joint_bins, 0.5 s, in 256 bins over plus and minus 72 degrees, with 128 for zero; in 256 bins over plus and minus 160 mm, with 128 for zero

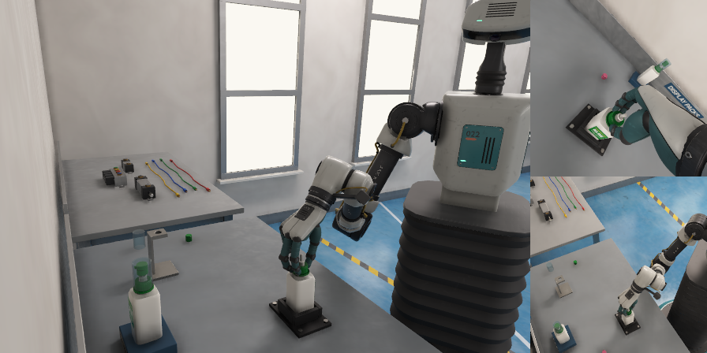R joints 8 20 130 4 -101 30, 420 -325 953, 1 1 -100, 92 -40 1, 24, tips 14 28 124, 24 66 125, 6 69 125, -10 41 57, -21 40 52. Torso joints 360. Base. Camera 1128 -61 1375, -86 -44 -28, -46 89 2

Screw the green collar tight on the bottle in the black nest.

138 106 115 86 120 143 25 128 128 128 128 128 128 128 127 128 127 130 127 128 129 127 128 128 128 128
